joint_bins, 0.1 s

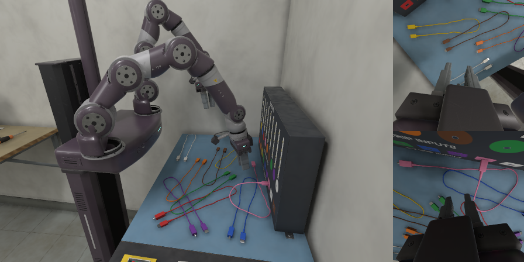R joints -25 41 20 85 -5 22 9, 509 13 103, 21 6 -98, 35 -94 1, 26. L joints 30 5 6 130 23 36 -90, 340 290 256, 18 -16 -97, -68 -74 0, 30. Torso joints 732. Base. Camera 464 -731 562, -17 90 -40, 98 17 -3

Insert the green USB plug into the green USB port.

123 124 131 133 137 122 111 70 128 128 128 128 128 128 128 82 128 128 128 128
